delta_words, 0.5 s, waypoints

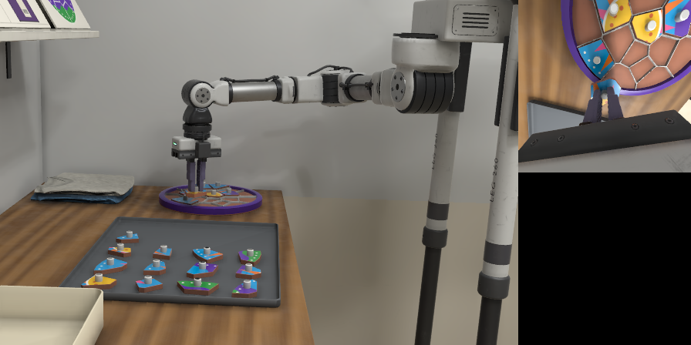R -139 374 1624, 0 100 0, 86 1 51, 11. Base. Camera 1184, 1 20 98, 100 -4 0

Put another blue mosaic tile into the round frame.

R right 16 down 3 away 132 cw 18 close 11
